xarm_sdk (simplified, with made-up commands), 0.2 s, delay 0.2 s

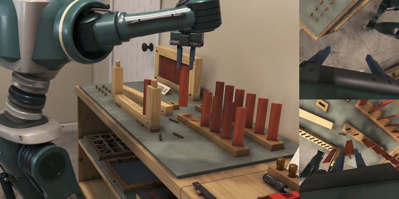R 452 -263 242, 1 0 -100, 37 -93 0, 31. L 330 363 272, 0 0 -100, -96 -27 0, 110. Base. Camera -611 -1037 484, 72 64 -27, 67 -74 4
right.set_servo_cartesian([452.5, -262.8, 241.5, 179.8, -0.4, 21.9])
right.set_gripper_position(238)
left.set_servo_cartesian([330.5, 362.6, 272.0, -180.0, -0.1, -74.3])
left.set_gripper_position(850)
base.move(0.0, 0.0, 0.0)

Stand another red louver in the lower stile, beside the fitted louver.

right.set_servo_cartesian([396.7, -184.5, 239.3, 180.0, 0.1, 21.9])
right.set_gripper_position(0)
left.set_servo_cartesian([330.4, 362.6, 271.8, -180.0, -0.1, -74.3])
